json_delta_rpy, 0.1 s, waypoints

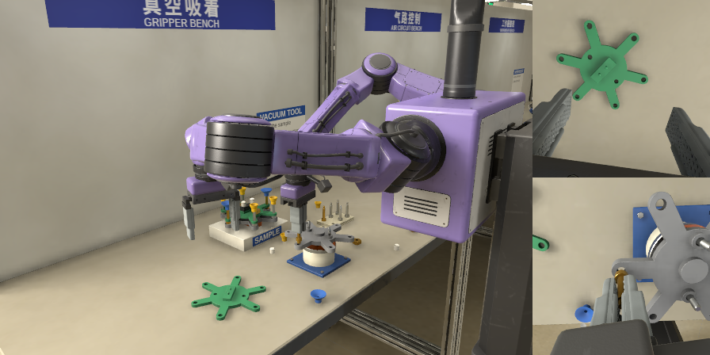R 390 97 135, 0 0 -100, 10 -100 0, 8. L 449 337 197, 0 0 -100, 40 92 0, 94. Base. Camera -254 926 585, 64 -71 -29, -75 -67 -3

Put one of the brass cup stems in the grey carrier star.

{"right": {"position": {"x": 0.6, "y": -0.1, "z": -10.7}, "rotation": {"roll": 0.0, "pitch": -0.2, "yaw": -0.1}, "grip": 0.00}, "left": {"position": {"x": 0.1, "y": -0.3, "z": 0.2}, "rotation": {"roll": 0.0, "pitch": 0.0, "yaw": 0.8}}, "base": {"forward": 0.0, "left": 0.0, "turn_left": 0.1}}
